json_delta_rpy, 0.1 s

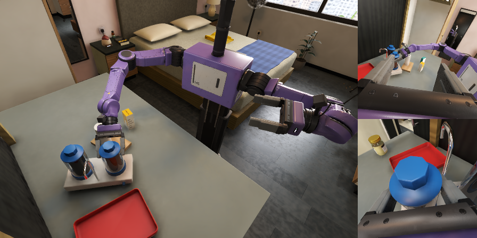R 719 -124 176, 60 61 -52, 73 -69 3, 85. L 461 313 475, 22 -97 -7, -97 -23 8, 94. Base. Camera 949 352 834, -61 -39 -69, -57 82 4

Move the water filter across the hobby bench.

{"right": {"position": {"x": -14.3, "y": 11.3, "z": -0.8}, "rotation": {"roll": -0.3, "pitch": 0.0, "yaw": 2.1}, "grip": 0.80}}
